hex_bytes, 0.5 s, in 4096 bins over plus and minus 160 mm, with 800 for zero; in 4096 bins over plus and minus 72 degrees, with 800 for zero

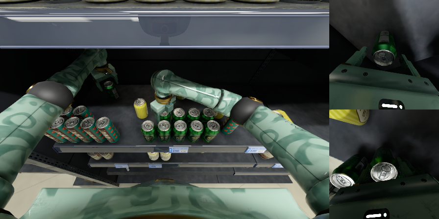R -4 442 326, 0 100 0, 71 0 70, 65. L -342 421 548, -14 98 14, -71 0 -71, 92. Base. Head 0 50. Camera 525, 0 77 64, 100 0 0

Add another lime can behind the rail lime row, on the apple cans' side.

7F47FB84280080080045C8428009218028007FF779800800800800800
